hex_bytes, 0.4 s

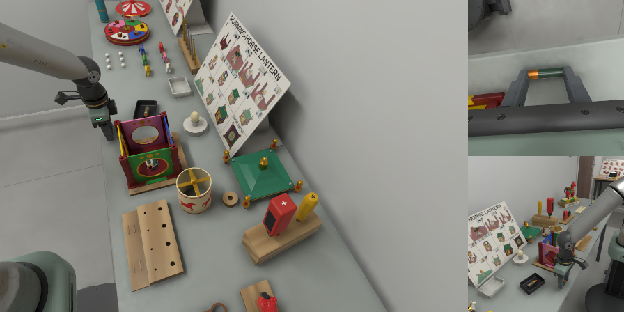R -354 661 594, 0 100 0, -30 0 95, 47. Base. Camera 684, 6 79 61, 100 -8 0

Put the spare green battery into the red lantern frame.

800800739800800800A6B800800800
